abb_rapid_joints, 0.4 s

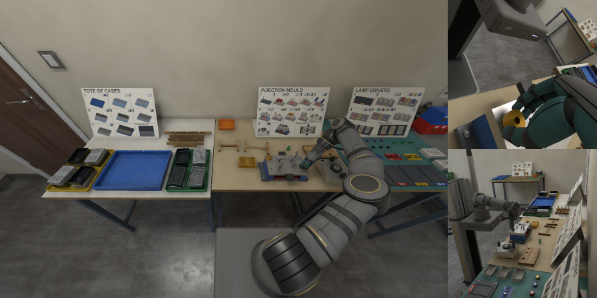R joints -115 -69 -114 56 -32 108 -130, 429 -231 98, 1 0 -100, -46 89 -1, 20, tips 15 24 104, 20 57 105, 5 57 105. Torso joints 554. Base. Head 0 48. Camera 19 158 675, 67 0 -74, 0 -100 0
MoveAbsJ [-115.2,-69.3,-113.5,56.2,-31.7,107.5,-129.6], vmax, fine, tool0;
g_MoveTo 19.7;
Set_thumb [14.7,24.5,104.0];
Set_index [20.4,56.9,105.2];
Set_middle [5.4,56.6,104.7];
Set_torso [553.8];
Set_base [0.0,0.0,0.0];
Set_head [0.0,48.0];

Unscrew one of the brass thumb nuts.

MoveAbsJ [-117.8,-68.8,-116.1,54.3,-31.8,109.7,-134.3], vmax, fine, tool0;
g_MoveTo 4.8;
Set_thumb [13.3,41.5,98.0];
Set_index [18.9,46.9,102.5];
Set_middle [5.3,48.4,102.1];
Set_head [0.1,48.1];
